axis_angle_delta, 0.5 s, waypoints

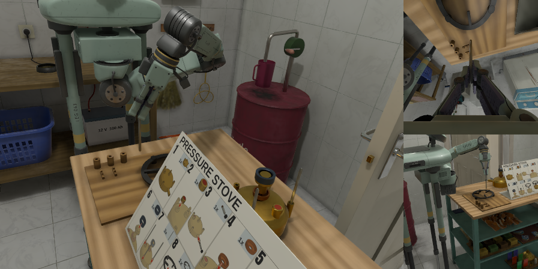R 541 -5 237, -16 -41 -90, 94 -35 0, 6. Base. Camera 1225 -196 563, -76 43 -49, 46 89 7

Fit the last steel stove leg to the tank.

position: 13.2 14.3 0.7; rotation: 0.10 -0.05 0.99 5.0; gripper: 0.0
base: 0.0 0.0 0.0
